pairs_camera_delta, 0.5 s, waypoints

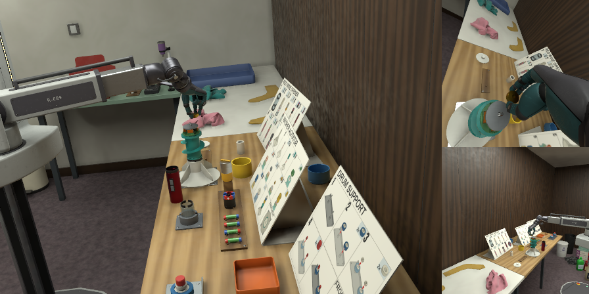R -102 -129 1794, 11 92 38, 53 -38 76, 22, tips 15 29 122, 24 66 123, 6 67 123, -8 28 65, -17 31 57. Base. Camera 1555, -10 -92 -37

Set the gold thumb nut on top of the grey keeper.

position x=-7 y=+10 z=-23 rotation rx=-0.9 ry=-2.7 rz=-0.6 grip=-15 thumb thumb_x=+2 thumb_y=+12 thumb_z=-3 index index_x=-1 index_y=-8 index_z=-1 middle middle_x=+0 middle_y=-5 middle_z=-2 ring ring_x=+0 ring_y=+0 ring_z=+0 little little_x=+1 little_y=+0 little_z=+1
